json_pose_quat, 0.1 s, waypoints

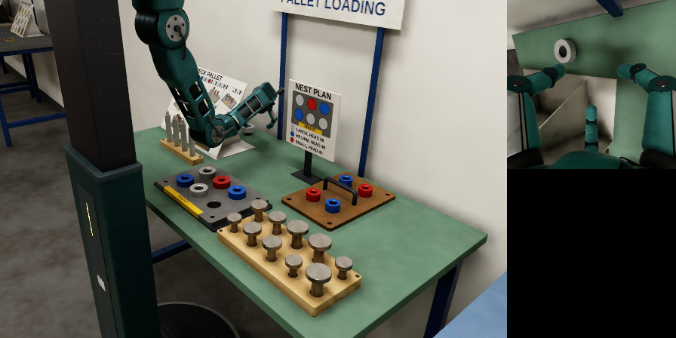R 571 201 932, 27 46 -85, -52 -67 -53, 81, tips 0 -49 153, 42 24 153, -42 24 152. Base. Camera -470 -1000 1511, 58 68 -45, 76 -64 1
{"arm": {"position": [0.571, 0.201, 0.932], "rotation": [0.271, -0.913, 0.300, -0.059], "gripper": 0.081, "thumb": [0.000, -0.049, 0.153], "index": [0.042, 0.024, 0.153], "middle": [-0.042, 0.024, 0.152]}, "base": [0.000, 0.000, 0.000]}

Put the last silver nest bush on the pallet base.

{"arm": {"position": [0.588, 0.224, 0.928], "rotation": [0.296, -0.909, 0.286, -0.069], "gripper": 0.080}, "base": [0.000, 0.000, -0.001]}
